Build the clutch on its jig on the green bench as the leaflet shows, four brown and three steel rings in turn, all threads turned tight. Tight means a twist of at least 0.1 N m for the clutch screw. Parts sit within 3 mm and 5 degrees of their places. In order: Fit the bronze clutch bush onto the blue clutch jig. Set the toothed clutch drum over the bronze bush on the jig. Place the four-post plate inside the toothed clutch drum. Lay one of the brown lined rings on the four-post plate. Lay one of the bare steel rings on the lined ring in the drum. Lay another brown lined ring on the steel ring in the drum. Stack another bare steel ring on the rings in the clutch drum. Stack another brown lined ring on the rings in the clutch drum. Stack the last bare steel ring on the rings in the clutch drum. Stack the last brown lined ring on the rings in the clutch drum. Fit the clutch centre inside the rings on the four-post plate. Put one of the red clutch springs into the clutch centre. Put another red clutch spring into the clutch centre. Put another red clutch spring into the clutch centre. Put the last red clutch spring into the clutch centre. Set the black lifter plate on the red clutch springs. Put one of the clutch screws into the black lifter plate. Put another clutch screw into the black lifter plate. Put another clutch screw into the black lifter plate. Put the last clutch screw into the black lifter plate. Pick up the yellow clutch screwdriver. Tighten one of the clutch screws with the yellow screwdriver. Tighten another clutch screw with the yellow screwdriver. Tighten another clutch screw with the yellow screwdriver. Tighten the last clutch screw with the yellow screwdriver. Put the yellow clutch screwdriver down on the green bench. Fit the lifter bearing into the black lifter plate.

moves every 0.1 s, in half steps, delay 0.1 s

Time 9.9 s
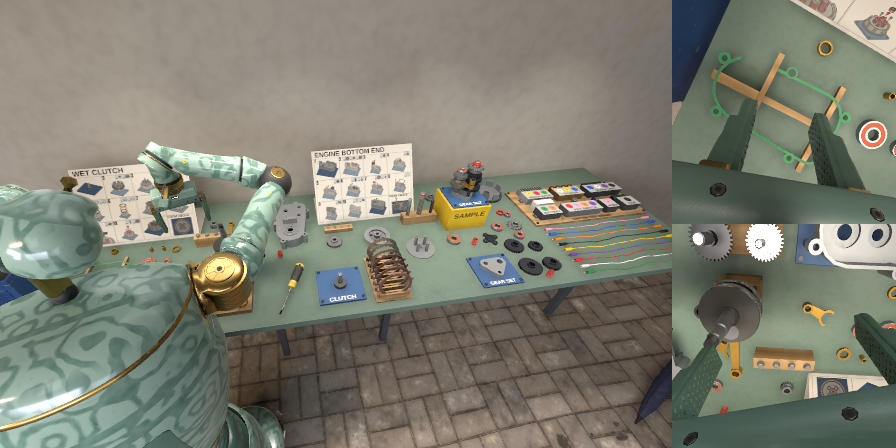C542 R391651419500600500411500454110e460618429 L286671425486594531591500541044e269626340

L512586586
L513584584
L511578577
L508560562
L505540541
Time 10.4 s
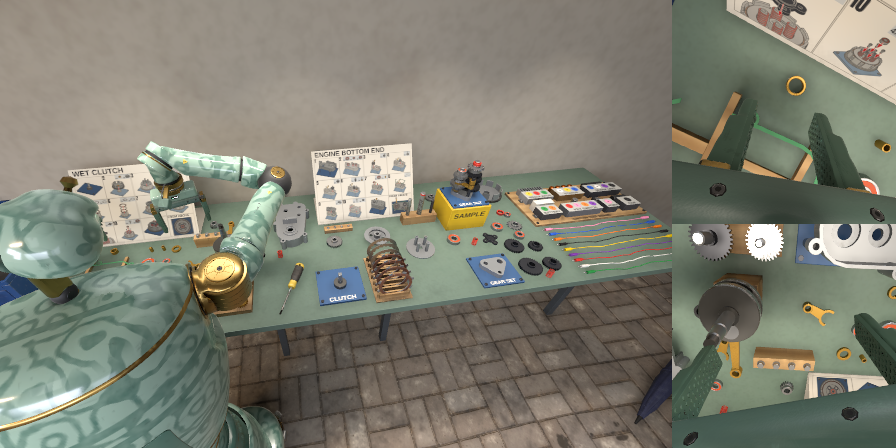C542 R391651419500600500411500454110e460618429 L289693447486594530591500541044e285638358

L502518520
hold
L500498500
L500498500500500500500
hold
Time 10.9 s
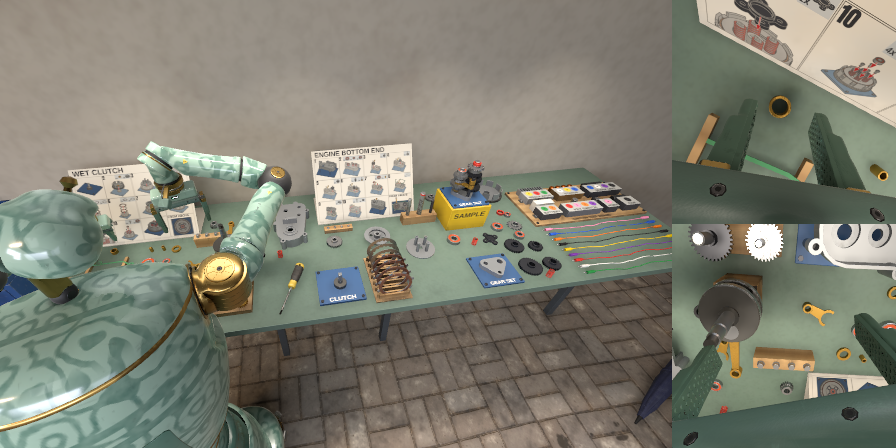C542 R391651419500600500411500454110e460618429 L290698452486594531591500541044e292641363

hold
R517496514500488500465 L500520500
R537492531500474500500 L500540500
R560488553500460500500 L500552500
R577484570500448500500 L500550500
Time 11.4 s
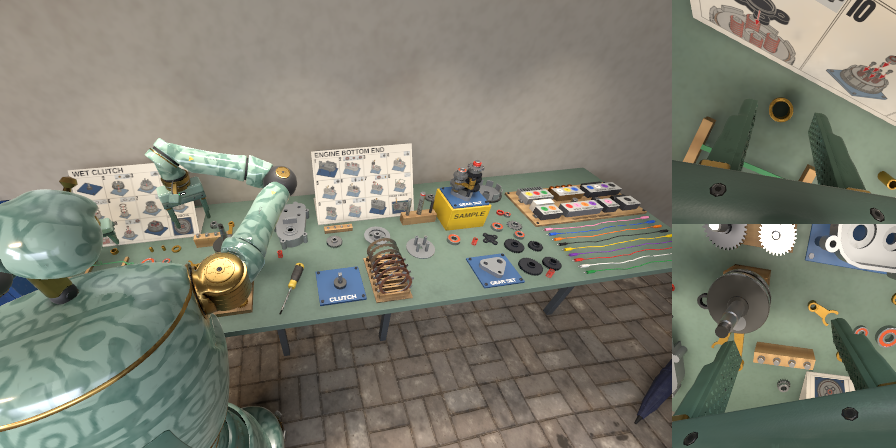C542 R396650423500600500417500444075e464617428 L290704453486594531591500541044e293643363

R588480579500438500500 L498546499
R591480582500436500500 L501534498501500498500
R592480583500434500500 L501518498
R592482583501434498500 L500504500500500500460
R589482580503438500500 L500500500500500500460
